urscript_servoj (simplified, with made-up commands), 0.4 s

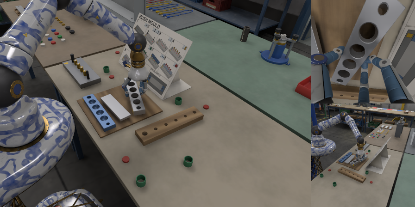R joints -32 59 -46 95 55 49 -6, 565 5 44, 3 0 -100, 85 -53 2, 30, tips 0 -55 146, 5 7 144, -3 6 146. Torso joints 577. Base. Camera -30 -622 707, 57 50 -64, 68 -73 3
servoj([-0.5609, 1.0360, -0.8045, 1.6622, 0.9611, 0.8543, -0.1045])
rq_move(200)
set_thumb([0.000, -0.055, 0.146])
set_index([0.005, 0.007, 0.144])
set_middle([-0.003, 0.006, 0.146])
set_torso([0.577])
set_base([0.000, 0.000, 0.0000])

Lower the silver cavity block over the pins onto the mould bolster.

servoj([-0.5634, 1.0177, -0.8170, 1.6586, 0.9400, 0.8849, -0.0926])
rq_move(185)
set_thumb([0.000, -0.011, 0.134])
set_index([-0.029, -0.017, 0.107])
set_middle([0.033, -0.019, 0.104])
set_base([0.000, 0.000, -0.0001])
